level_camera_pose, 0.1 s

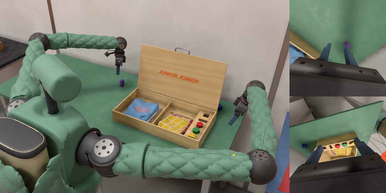R 465 960 1221, -29 94 17, -50 0 -87, 100. L -188 1002 1789, -13 99 2, -7 -3 100, 42. Base. Camera 1172, 0 56 83, 100 0 0
R616740555471594517450500413100 L453750697487599502493497600042 B500500500

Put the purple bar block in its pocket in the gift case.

L452751697483598504508497600042
